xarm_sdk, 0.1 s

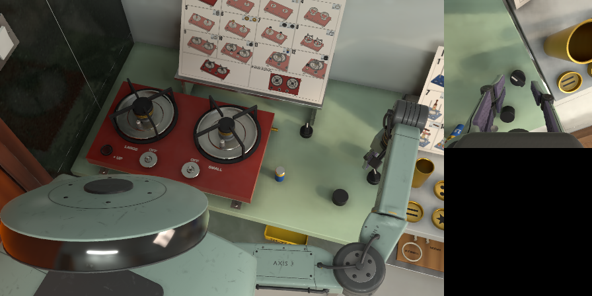R 683 -349 825, 0 0 -100, -37 -93 0, 50. Base. Camera 32 -237 1918, 43 24 -87, 41 -91 -5
arm.set_servo_cartesian([683.3, -348.8, 824.8, 179.9, 0.2, -21.4])
arm.set_gripper_position(357)
base.move(0.0, 0.0, 0.0)

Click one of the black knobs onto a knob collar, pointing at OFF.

arm.set_servo_cartesian([684.2, -348.6, 819.7, 179.9, 0.0, -21.5])
base.move(-0.1, -0.2, 0.0)
